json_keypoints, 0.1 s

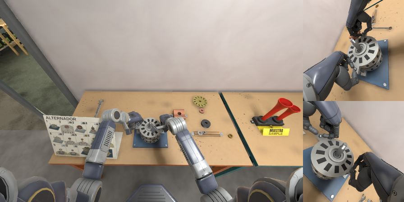R 476 -73 118, -1 -1 -100, 97 25 -1, 5, tips 16 32 106, 19 59 108, 7 45 64, -10 43 56, -22 42 51. L 481 93 118, -1 0 -100, -62 78 1, 5, tips 18 -31 107, 18 -58 108, 7 -45 64, -10 -43 56, -21 -41 51. Base. Head 0 50. Camera 111 1 810, 64 0 -77, 0 -100 0
{"right": {"points": [477.6, -71.8, 237.6, 463.9, -75.7, 117.8, 488.2, -69.5, 117.5], "thumb": [16.3, 31.6, 106.1], "index": [18.6, 58.8, 108.1], "middle": [6.6, 44.7, 63.6], "ring": [-10.2, 42.8, 56.5], "little": [-22.0, 41.9, 51.3]}, "left": {"points": [482.2, 92.4, 238.2, 473.5, 102.7, 118.3, 489.0, 83.0, 118.1], "thumb": [18.1, -31.3, 107.2], "index": [18.4, -57.7, 108.2], "middle": [6.7, -45.0, 63.8], "ring": [-9.9, -42.7, 56.3], "little": [-21.4, -41.5, 50.9]}, "base": [0.0, 0.0, 0.000], "head": [0.001, 0.872]}

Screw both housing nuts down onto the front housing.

{"right": {"points": [478.6, -71.6, 238.8, 466.0, -80.7, 119.1, 488.9, -65.0, 118.7], "thumb": [16.8, 31.1, 106.1], "index": [17.6, 63.2, 108.2], "middle": [6.6, 43.7, 69.1], "ring": [-10.2, 40.8, 59.5], "little": [-21.5, 40.4, 53.8]}, "left": {"points": [480.0, 93.0, 239.5, 467.4, 101.2, 119.5, 492.2, 86.2, 119.4], "thumb": [18.2, -29.2, 107.2], "index": [17.4, -63.2, 108.2], "middle": [6.7, -44.0, 67.3], "ring": [-9.9, -41.7, 58.2], "little": [-21.4, -40.5, 52.9]}, "base": [0.0, 0.1, -0.001]}
